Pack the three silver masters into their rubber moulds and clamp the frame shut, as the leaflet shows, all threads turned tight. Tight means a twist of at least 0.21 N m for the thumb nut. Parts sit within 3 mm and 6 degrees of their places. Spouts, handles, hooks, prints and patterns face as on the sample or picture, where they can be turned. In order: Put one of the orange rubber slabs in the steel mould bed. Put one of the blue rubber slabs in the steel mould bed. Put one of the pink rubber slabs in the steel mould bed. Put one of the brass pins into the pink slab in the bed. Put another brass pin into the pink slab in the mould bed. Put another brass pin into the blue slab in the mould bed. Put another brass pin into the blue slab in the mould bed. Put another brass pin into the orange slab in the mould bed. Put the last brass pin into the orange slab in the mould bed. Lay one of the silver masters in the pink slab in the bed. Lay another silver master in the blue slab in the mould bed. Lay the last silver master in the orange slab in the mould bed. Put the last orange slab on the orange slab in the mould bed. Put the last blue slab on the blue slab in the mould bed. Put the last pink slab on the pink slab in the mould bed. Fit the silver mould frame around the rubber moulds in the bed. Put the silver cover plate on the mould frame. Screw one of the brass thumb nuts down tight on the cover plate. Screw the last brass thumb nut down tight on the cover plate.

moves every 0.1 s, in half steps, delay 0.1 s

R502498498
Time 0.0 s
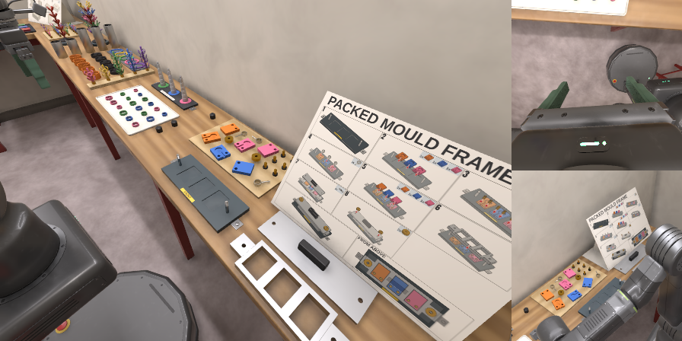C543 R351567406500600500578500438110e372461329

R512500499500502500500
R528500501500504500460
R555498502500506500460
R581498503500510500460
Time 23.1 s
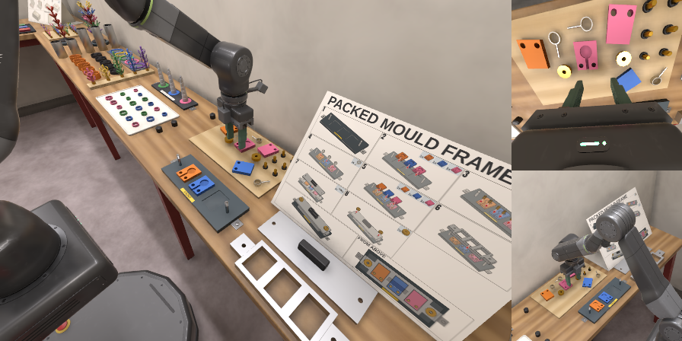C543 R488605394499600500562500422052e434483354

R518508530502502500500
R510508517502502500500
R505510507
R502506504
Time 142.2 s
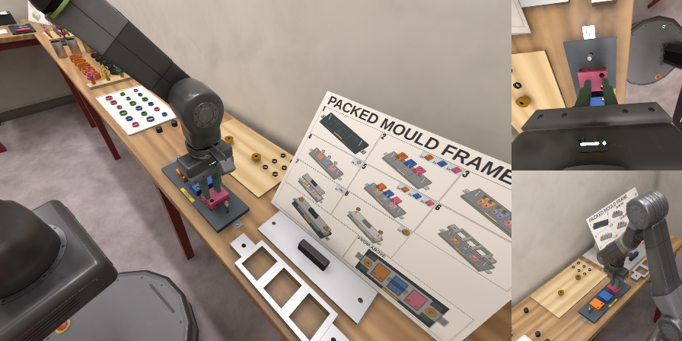C543 R476607343500600500427500432021e429469330

R498512498
R498514500
R500512500
R500512500
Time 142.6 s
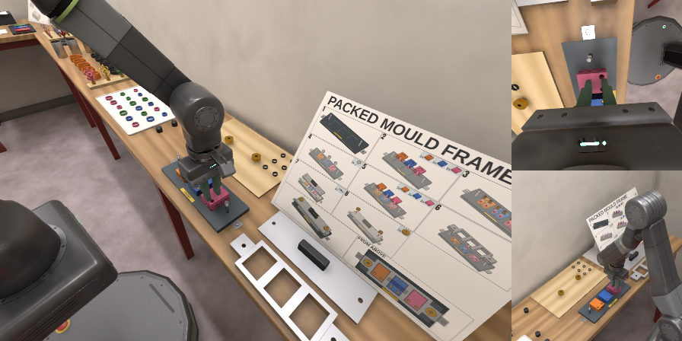C543 R476609342500600500427500432018e431470331

R500512500
hold
R498506500
hold
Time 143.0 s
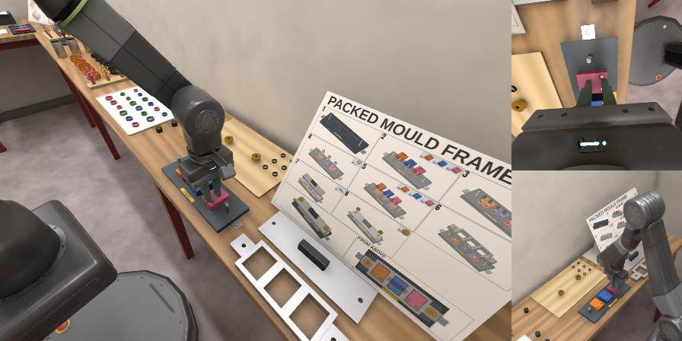C543 R476610342500600500427500432018e432471331

hold
R498500500
R498494500
R498482500
R503470494500500500540
R521468471500500500540
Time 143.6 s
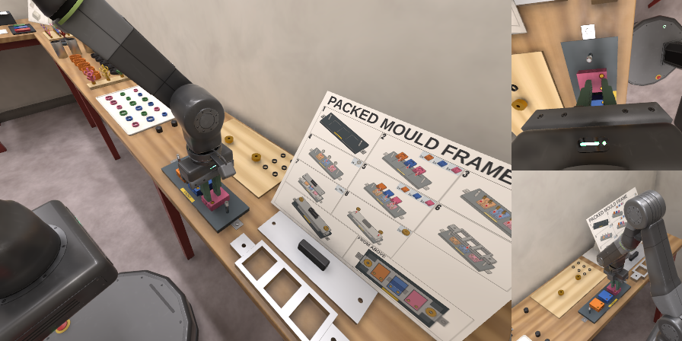C543 R476609343500600500427500432018e431470331

R540474447500500500540
R554484427500500500540
R561492421500500500540
R561498417500500500540
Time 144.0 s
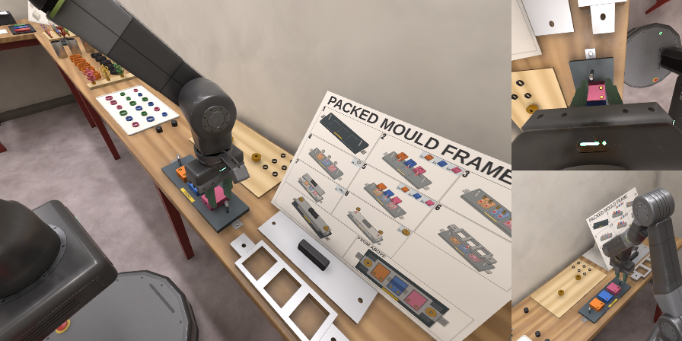C543 R484603333500600500427500432043e432469323

R561500417500500498526
R563500416
R563500418
R561500421
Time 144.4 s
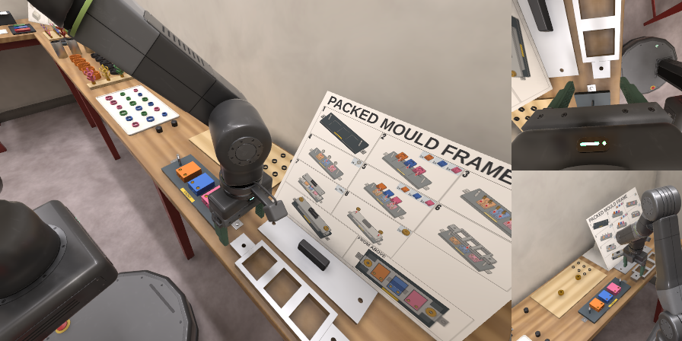C543 R498603314500600501427501432087e441472315

R558500423
R551504432
R542506443
R530508460
